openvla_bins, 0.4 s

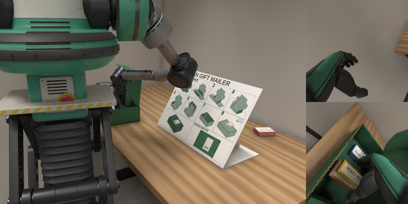R -167 40 1245, 21 92 33, -39 -23 89, 96, tips 15 -9 124, 21 103 125, 4 103 125, -13 103 121, -28 102 104. L -626 -330 1087, -26 79 55, 1 57 -82, 80, tips 15 1 124, 21 -94 125, 4 -94 125, -12 -95 122, -28 -95 107. Base. Camera 1265, 1 -95 -32

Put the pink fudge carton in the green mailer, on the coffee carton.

112 91 106 145 133 113 255 128 128 128 128 128 128 128 128 128 128 128 128 128 128 128 128 128 128 128 128 128 213 128 128 128 128 128 128 128 128 128 128 128 128 128 128 128 128 128 128
